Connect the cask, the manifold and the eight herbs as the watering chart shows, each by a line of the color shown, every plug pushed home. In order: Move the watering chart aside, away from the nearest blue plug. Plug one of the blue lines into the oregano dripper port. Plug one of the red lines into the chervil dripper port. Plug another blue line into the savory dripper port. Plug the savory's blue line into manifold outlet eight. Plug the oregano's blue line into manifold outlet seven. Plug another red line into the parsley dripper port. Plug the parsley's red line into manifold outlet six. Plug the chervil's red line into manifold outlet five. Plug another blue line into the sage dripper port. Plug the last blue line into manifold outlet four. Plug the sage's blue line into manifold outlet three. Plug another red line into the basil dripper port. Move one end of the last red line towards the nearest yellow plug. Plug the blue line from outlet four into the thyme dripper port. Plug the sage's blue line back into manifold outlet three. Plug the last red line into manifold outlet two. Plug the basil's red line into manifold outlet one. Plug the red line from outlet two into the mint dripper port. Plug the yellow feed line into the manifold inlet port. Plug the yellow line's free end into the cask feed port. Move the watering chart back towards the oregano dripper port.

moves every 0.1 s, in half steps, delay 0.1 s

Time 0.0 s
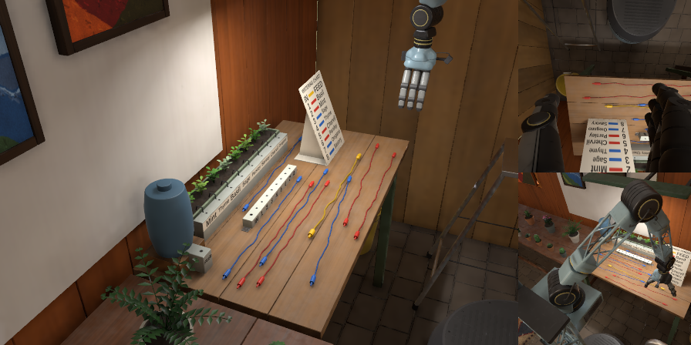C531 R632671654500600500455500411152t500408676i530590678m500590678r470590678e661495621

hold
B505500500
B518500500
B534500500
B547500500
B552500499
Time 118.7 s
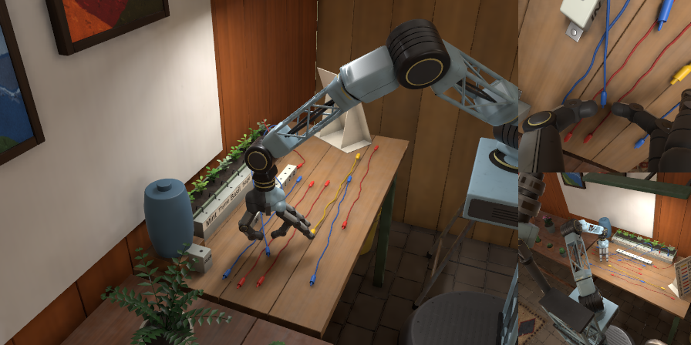C531 R496730530501600497599499511020t500477658i530625657m500521660r470624657e580587506

R502554494498506499500
R501538498
R502526499
R502520501
R499512502
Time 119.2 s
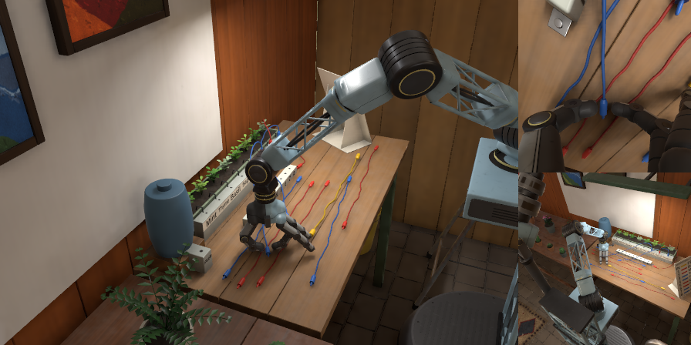C531 R496740529501600496600499507020t500477658i530625657m500521660r470624657e577593506

hold
hold
R504506501t500498502
Rt500502502m500496501
Rt500503502
Rt500498501m500495500
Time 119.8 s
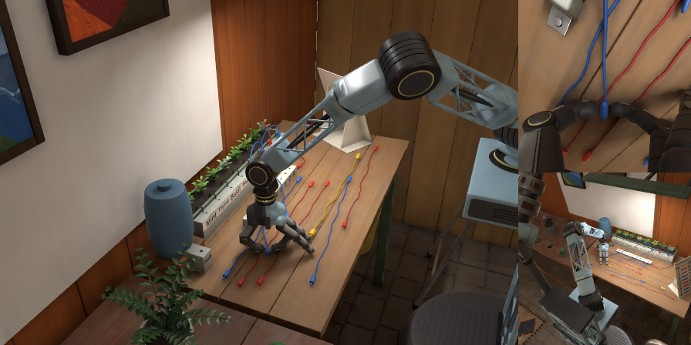C531 R496741529501600496600500507019t500478656i530625657m500520660r470624657e576594506

Rm500495499
Rt500497501m500495500
Rm500495500
Rm500495500
Rm500495500
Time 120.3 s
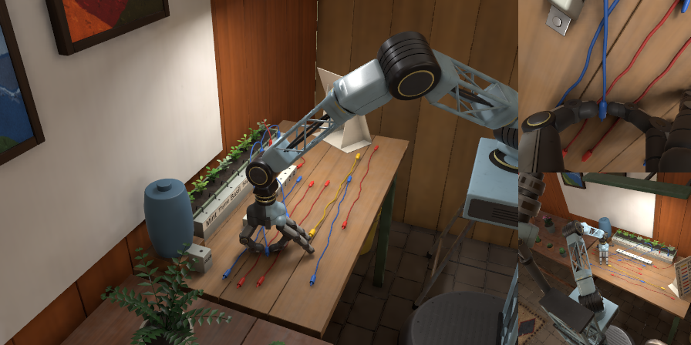C531 R496741529501600496600500507012t500478656i530625657m500513660r470624657e576594506

Rt500502501i500499501m500497498r500499501
Rt500507499i500495505m500490494r500497503
Rt500511497i500493506m500485490r500495505
Rt500508498i500493506m500489494r500493506
Rt500507499i500494505m500491496r500492506
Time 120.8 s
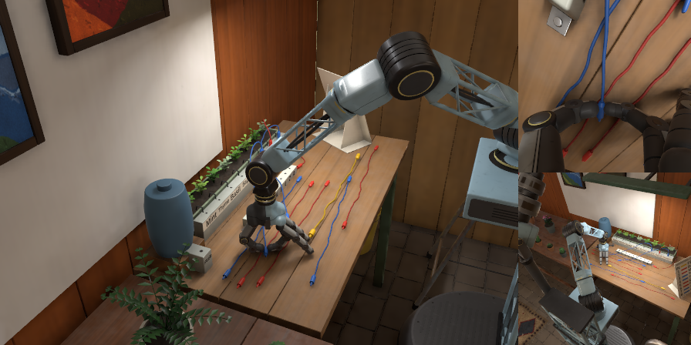C531 R495741529501600496600500507005t500479656i530621661m500508659r470622659e576594506

Rt500507498i500494504m500490495r500492506
Rt500506499i500497502m500493497r500492506
Rt500504500m500496499r500495503
Ri500496503m500496498r500499501
Ri500497502m500495498r500501499
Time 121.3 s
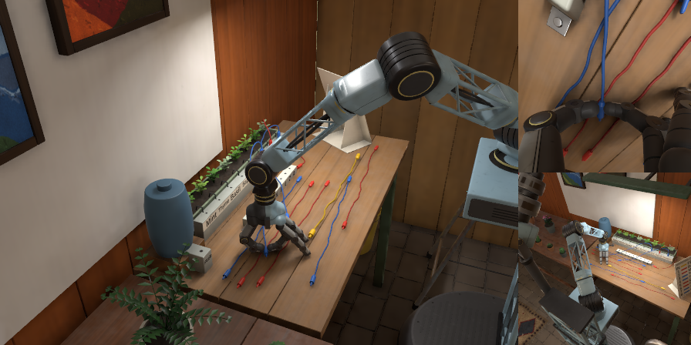C531 R496741529501600496600499507005t500480657i530617663m500508660r470613666e576594506

R504502501
R504494501i500499501r500502499
R504484501r500502499
R502472501t500504499m500494497
R500460500t500505498
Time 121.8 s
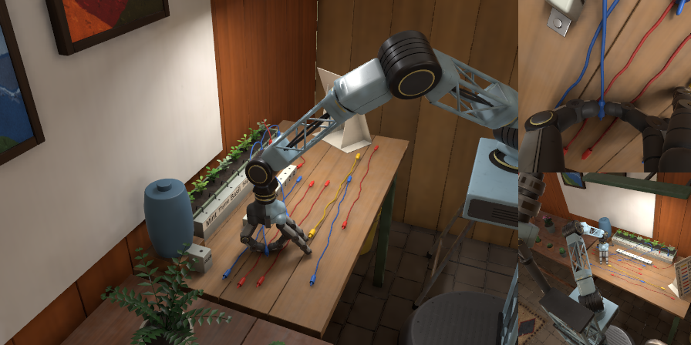C531 R496740529501600496600499507005t500480658i530616664m500509660r470616665e577593506

R500456500m500493496
R500468500t500506498m500492496r500499500
R500484500t500506497i500499500m500491495r500499501
Ri500499501m500490494r500497502
Rt500507497i500497502m500489494r500496502
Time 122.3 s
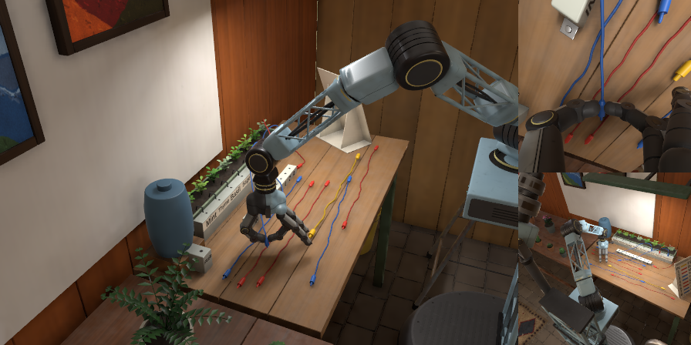C531 R496731529501600496600499507004t500481658i530615665m500509661r470615665e580588506

Rt500507496m500488493r500499501
R499498502t500508496i500499500r500497502
R501476502499498502500i500498501m500487492
R505450504499496502500i500496502m500486492r500499500
R530444519496490505500t500509495i500495503m500485491r500498501
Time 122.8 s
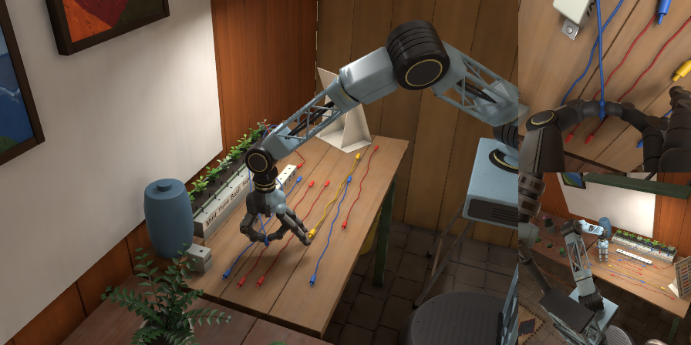C531 R496730529501600496600499507004t500481658i530612667m500509661r470610668e581587506

R558460538494484507500i500496503r500497502
R585478550491476510500t500510495i500497502m500484490r500495503
R602486551488472511500t500510494i500497502m500483489
R611488547488468511500t500511494i500497502r500497502
R614482546488468511500i500497502m500482488r500497502
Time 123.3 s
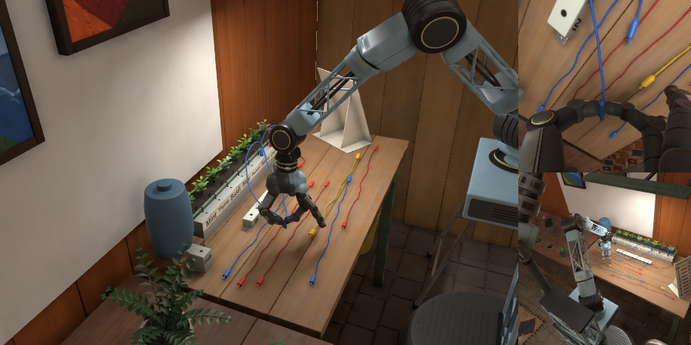C531 R512721538494599490597508523004t500481658i530606670m500509661r470606671e591569519

R615478542492468512500
R615474542494470513500t500512493i500497501m500481487r500497501
R616472538500474513500
R609472540506480514500t500513492i500497501m500479486r500497501
R573476557514488515500i500497502r500497501
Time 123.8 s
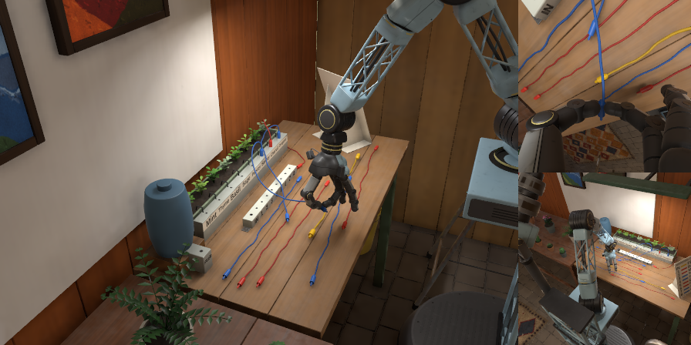C531 R541715549486597482585521548004t500481658i530602673m500509661r470601673e609550541

R524484582520494516500t500514492i500497502m500478485r500497502
R476496597530502517500
R454504601538510520500t500515491i500497501m500477484r500497502
R448508597544516521500
R453512595546520522500i500497501r500497501
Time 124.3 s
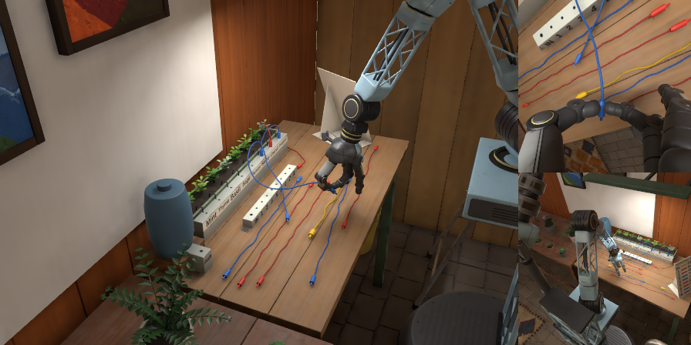C531 R546712569471596502580523556004t500481658i530598675m500509661r470598675e618544548

R461512591550522523500
R467510584552522522500e440540455
R469506578553522520500
R467502576553524518500
R466498571555524518500
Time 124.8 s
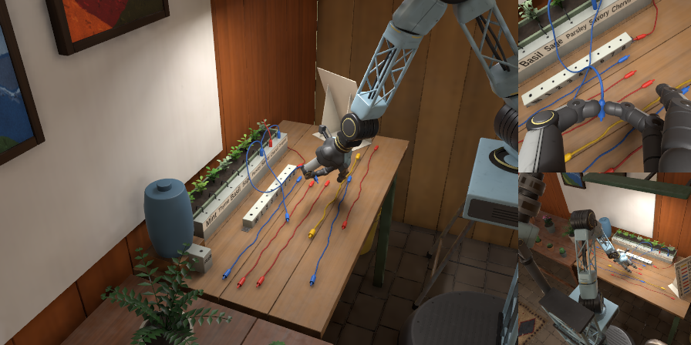C531 R536714594460580545586515549004t500481658i530595676m500509661r470595676e606553541

R467496570556522516500
R465494571556522514500
R462492572556520514500e409604463
R462496572557518513500e408608502
R462500579557518511500e409614527
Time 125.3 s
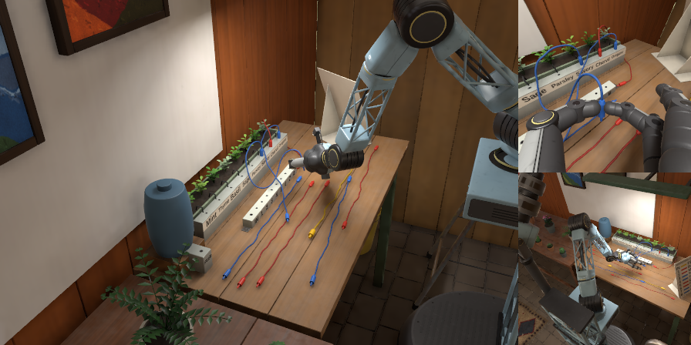C531 R529712613464545582593505537004t500482658i530595676m500509661r470595676e585573527

R464510579552514509500e413624520
R466518573543510509500
R473524563529504508500
R479526550517500505500
R487518530
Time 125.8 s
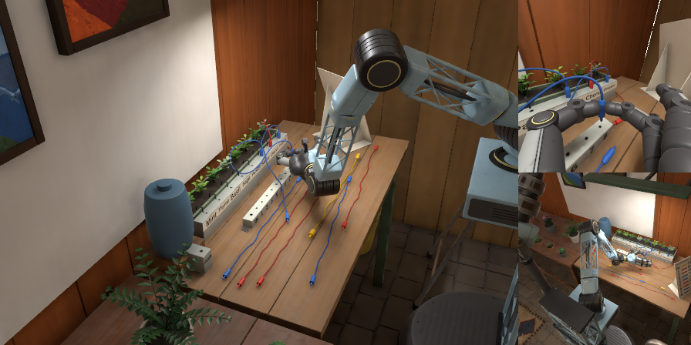C531 R522714633473508596596498527004t500482658i530595676m500509661r470595676e566600532

R495508511
hold
R500500500
hold
hold
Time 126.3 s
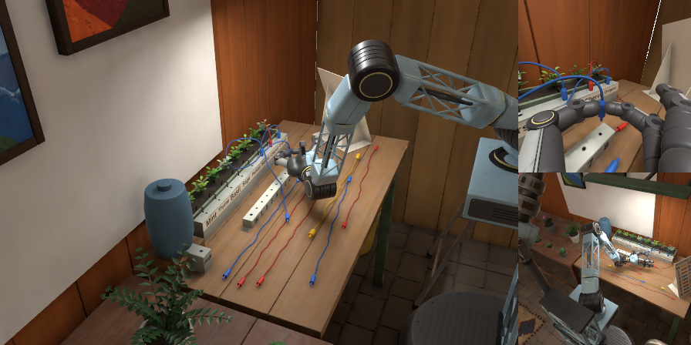C531 R520716637472505596596498528004t500481658i530595676m500509661r470595676e563605533

hold
R498520501
R497536503
R499540504
R500528500
R500518500
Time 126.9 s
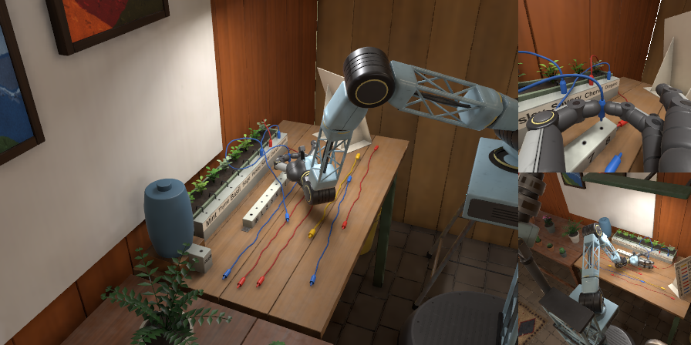C531 R520721637473505596596498528004t500481658i530595676m500509661r470595676e561610534

R499510502
R499504502
hold
hold
hold
hold
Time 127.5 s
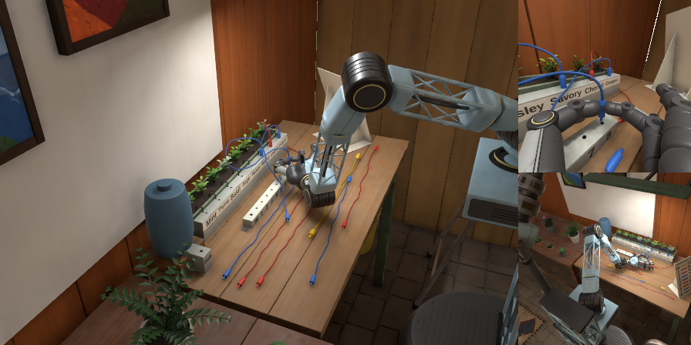C531 R519724637472505596596498528004t500481658i530595676m500509661r470595676e560613534

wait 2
R503508503
R503514505
R502516507
R501510504
R499508502
R500508500
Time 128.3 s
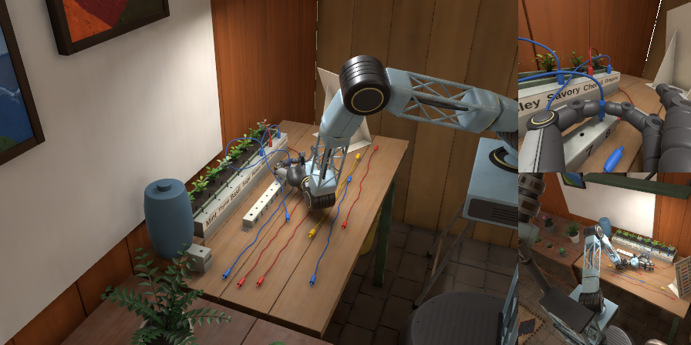C531 R520727638472505596596498528004t500481658i530595676m500509661r470595676e559615535

R500510500
R500510500
R500508500
hold
hold
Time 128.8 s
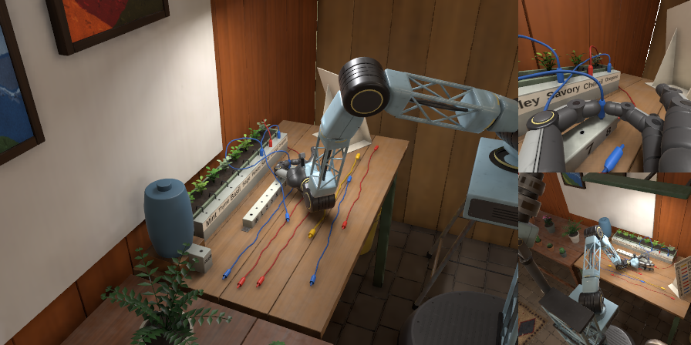C531 R520728638472505596596499528004t500481658i530595676m500509661r470595676e559616535

R502510501
R502514501
R502518501
R502520501
R502520501
R502516501
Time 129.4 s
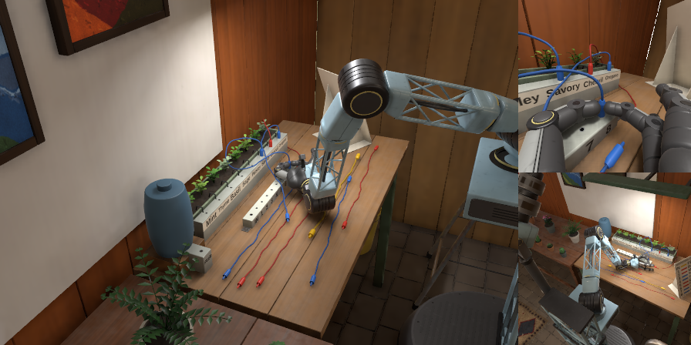C531 R520729638472505596596499528003t500482658i530595676m500508661r470595676e559618535

hold
hold
R500516500
hold
hold
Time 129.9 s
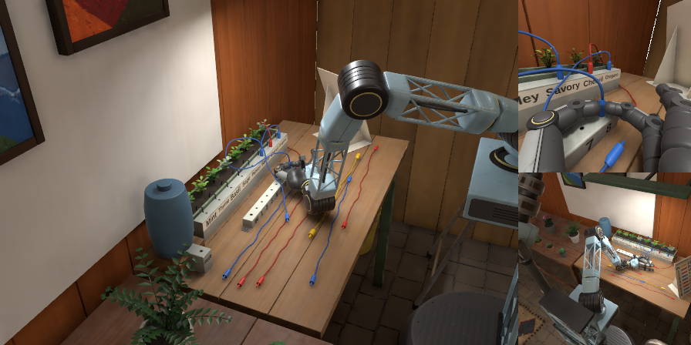C531 R520729638472504596596499528003t500482658i530595676m500509661r470595676e558618535

hold
hold
hold
hold
hold
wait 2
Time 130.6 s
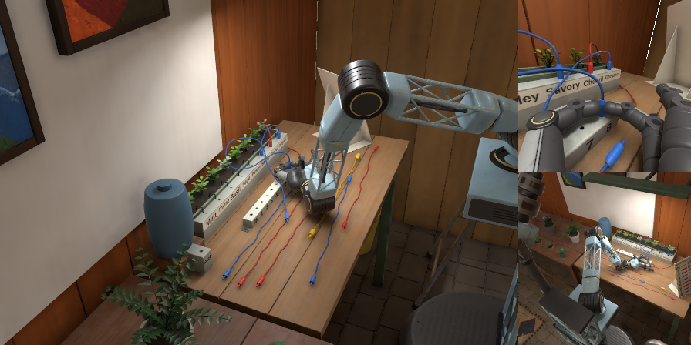C531 R520730638472505596596499528003t500482658i530595676m500509661r470595676e558618536

hold
hold
hold
hold
hold
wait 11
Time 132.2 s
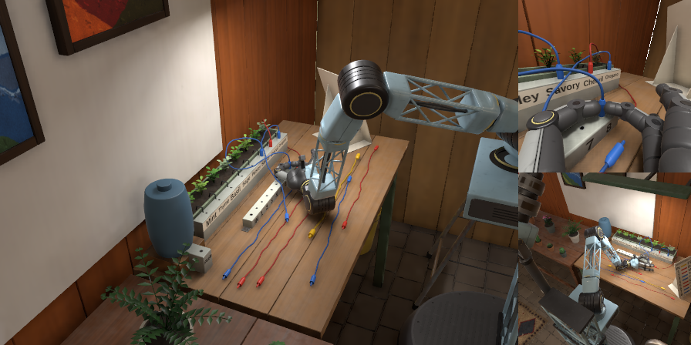C531 R520730638472504596596499528003t500482658i530595676m500509661r470595676e558618536

hold
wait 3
R502508501t500514492i500502499m500478485r500502499
R502500501t500507496i500512494m500490492r500506497
Rt500499499i500522487m500505497r500516491
R502498499500500500500t500496500i500521487m500512499r500519489
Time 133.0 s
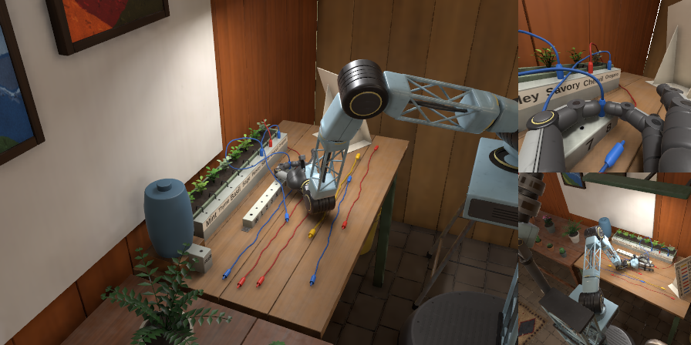C531 R520729638472505596596499528003t500482658i530599674m500509661r470597675e559618535

R507488483496500501500t500495501i500516489m500513500r500516490
R510474465491496502500i500511492m500509501r500514490e520452475
R512462451480486503500t500498500m500503501r500511491e534424462
R514458446470478504500r500507494e549394477
R513456450464474502500
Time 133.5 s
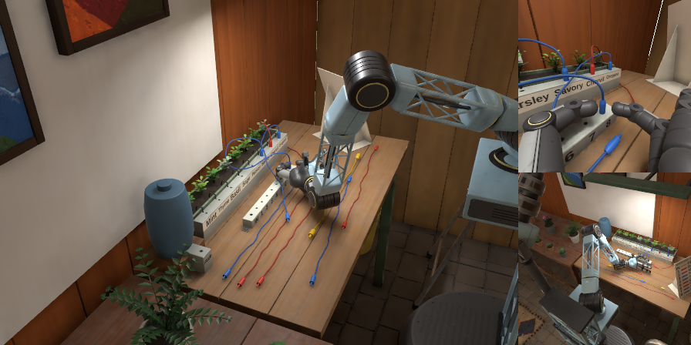C531 R521725632468511594595502532020t500477658i530624658m500521660r470621660e562609531

R509460455462472501500
R504464459461472499500
R499462462462472495500e574388538
R494460465460472493500e581396524
R489458459458472488500e587398522
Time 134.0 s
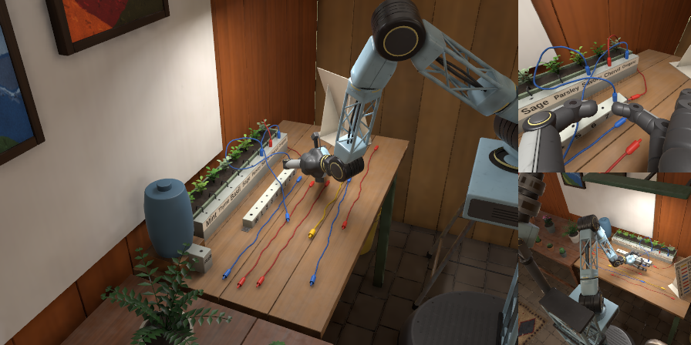C531 R522715620448539576585516551021t500477658i530623658m500521660r470624657e579579537

R487460452455474483500e595400532
R485466445453478476500e593410546
R480480440454484472500
R476500439457494469500
R476518439458502465500
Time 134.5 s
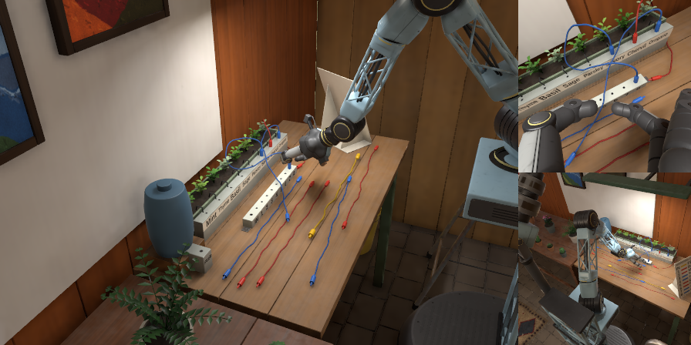C531 R519708606444570544577525558021t500477658i530623658m500521660r470624657e600556544

R477534437461510462500
R480540442463518462500
R481544444465524463500
R482542447468530466500
R485540445470534468500
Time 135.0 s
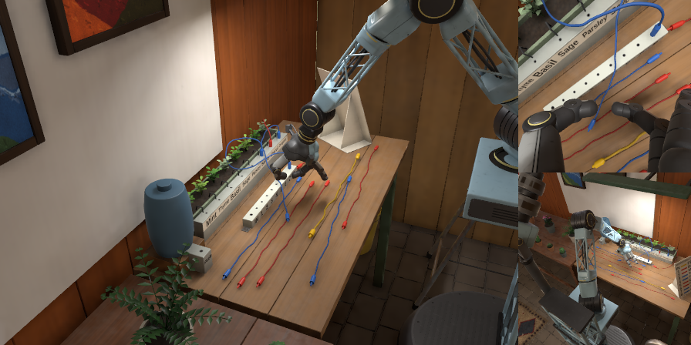C531 R514716590473594521590516541021t500477658i530623658m500521660r470624657e595562536

R486538440471536471500
R488528440472534475500
R490522441475528480500
R494530463483516489500
R498540485491506495500
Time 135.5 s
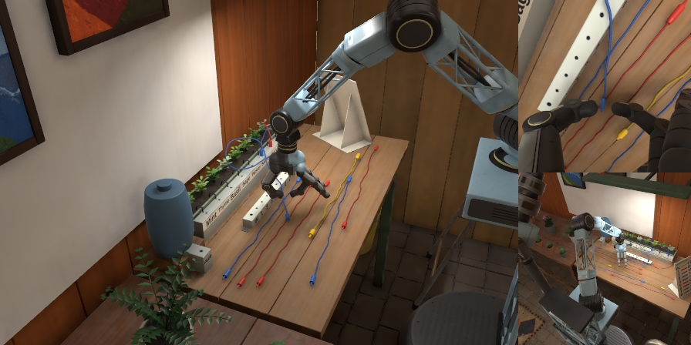C531 R512725575500600501599500510021t500477658i530623658m500521660r470624657e583575530

R498528499
R499510502
hold
hold
hold
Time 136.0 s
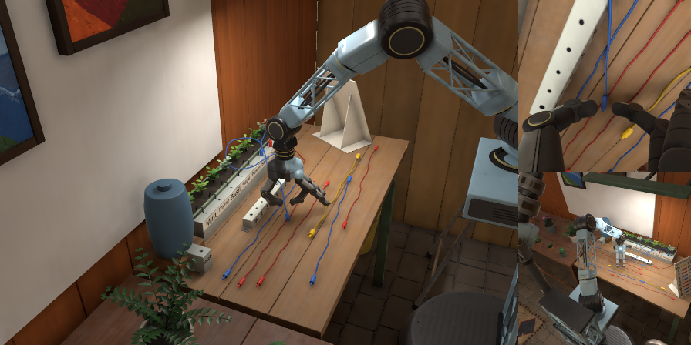C531 R512730573502600497600498508021t500477658i530623658m500521660r470624657e580578532

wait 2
R505526485499508502500
R508548473499514502500
R507554477
R502538492
R502526501
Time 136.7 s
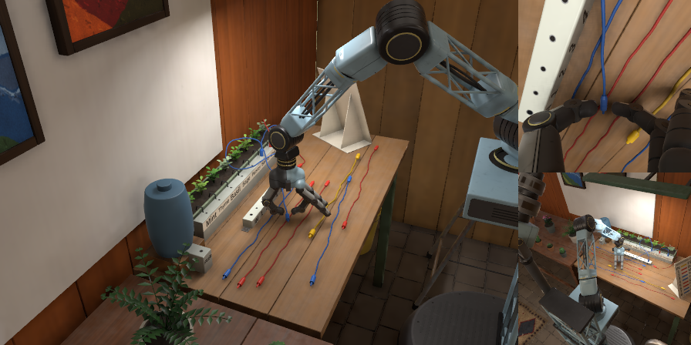C531 R513737569501600496600499501021t500477658i530623658m500521660r470624657e577582530

R500520500
hold
Ri500501499
R502506501i500501499
hold
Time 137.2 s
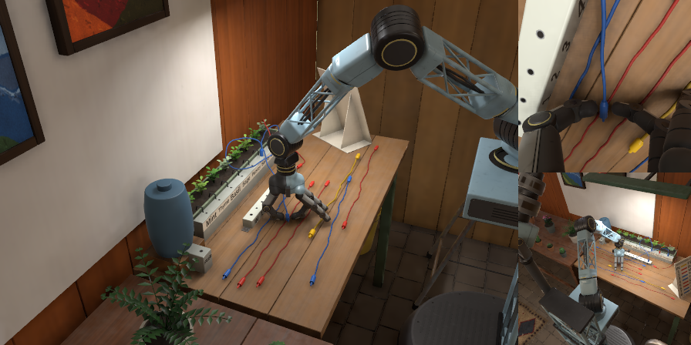C531 R513741569502600497600498502020t500477658i530625657m500521660r470624657e575585530

hold
Rt500502500i500500499m500497500
Rt500505500m500495500
R502504499m500495500
Ri500501499m500495500
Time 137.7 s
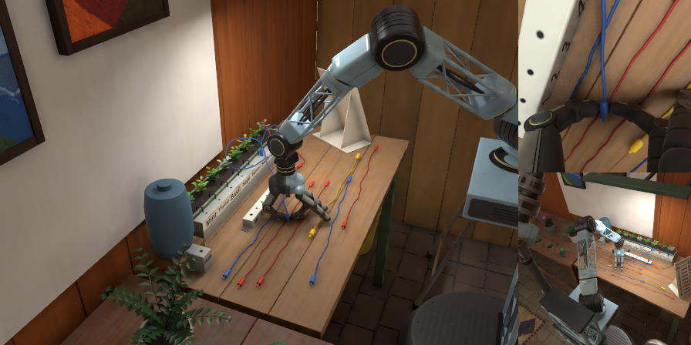C531 R513741569502600497600498501015t500480657i530624658m500518660r470624657e575585530

Rt500503501m500495500
R502504501499502504500t500500501m500498500
Rt500503498i500499500m500493496r500498502
Rt500509495i500497503m500485491r500494505
Rt500513492i500493506m500478486r500493506
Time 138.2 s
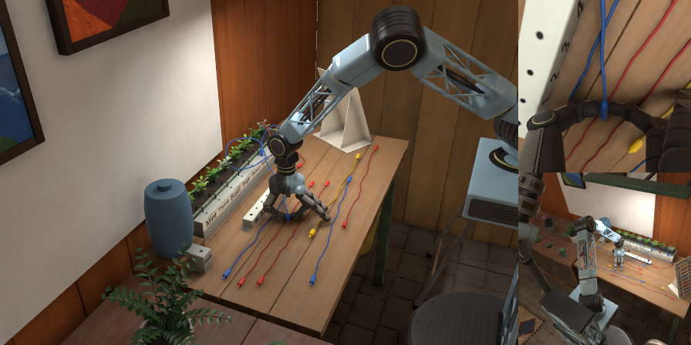C531 R513741569502600497600498501008t500482658i530623658m500514660r470624658e575585530

Rt500513493i500490508m500478487r500492506
Ri500489509r500492506
Ri500488509r500492506
Rt500513493i500488509r500492505
Ri500488509r500492505
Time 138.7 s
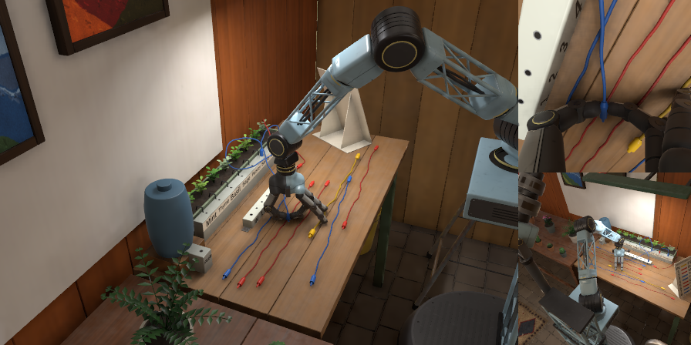C531 R514741569504600497600496501006t500483657i530620661m500512659r470612667e575585529

Rr500492505
Ri500489508m500478487r500492505
R494506498
R494500498r500492505
R496492499
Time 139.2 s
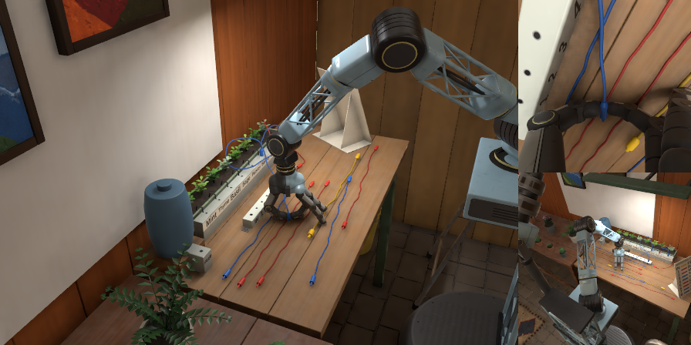C531 R514741569505600497600495501006t500483657i530617663m500512660r470607670e575585529

R496480499r500492504
R498470499
R500462500r500496502
R499460502r500496502
R499474502
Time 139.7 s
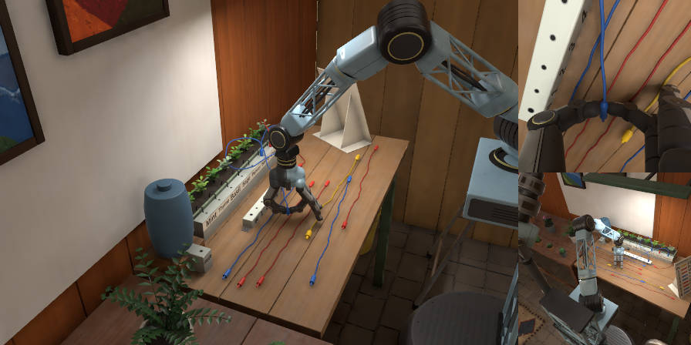C531 R513734569501600497600499501006t500483657i530603673m500512660r470598675e578581529

hold
hold
hold
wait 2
R502474501501496502500
R507448504503490505500
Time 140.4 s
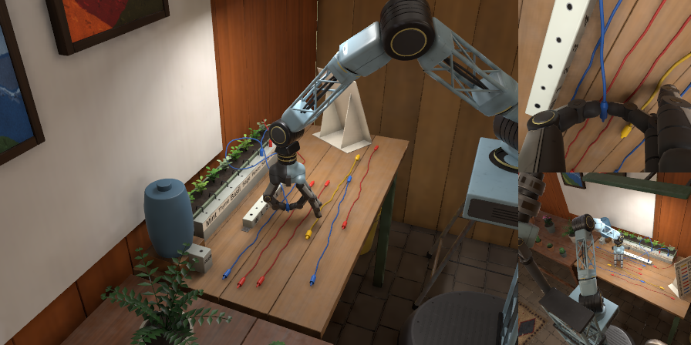C531 R513732569501600496600499501006t500483657i530602674m500512660r470595676e580578529

R527434514505476512500
R548442529508462517500
R566458538511456520500
R573472542512456522500
R574480540515460525500
